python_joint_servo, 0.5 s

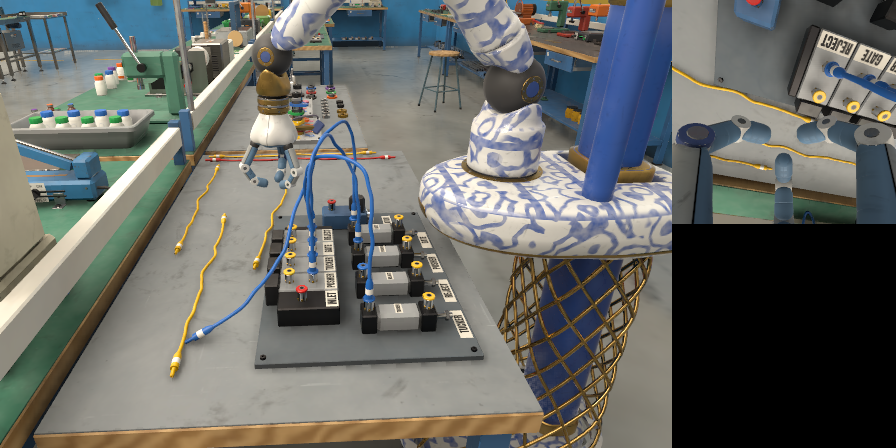R joints -17 33 -22 105 19 43 -92, 524 9 939, 4 3 -100, 23 97 3, 29, tips 0 -23 133, 20 11 132, -19 11 132. Torso joints 570. Base. Camera 444 928 1309, -4 -89 -45, -100 5 -1
arm.servo_j([-0.301, 0.573, -0.379, 1.839, 0.339, 0.753, -1.607])
arm.gripper.move(0.029)
arm.move_thumb(0.000, -0.023, 0.133)
arm.move_index(0.020, 0.011, 0.132)
arm.move_middle(-0.019, 0.011, 0.132)
torso.move(0.570)
base.move(0.000, 0.000, 0.000)

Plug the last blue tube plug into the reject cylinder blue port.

arm.servo_j([-0.385, 0.651, -0.522, 1.641, 0.511, 0.866, -1.045])
